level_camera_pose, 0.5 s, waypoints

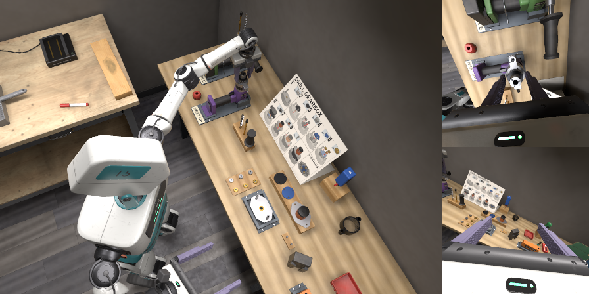R 46 1042 122, 81 37 45, 56 -28 -78, 128. L 156 1303 998, 0 100 0, 92 0 39, 54. Base. Camera 1506, 4 90 43, 100 -4 0
R511761281581537545556472422128 L539826500500600500592500539054 B500500500

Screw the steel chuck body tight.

L539826500500600500508500600054
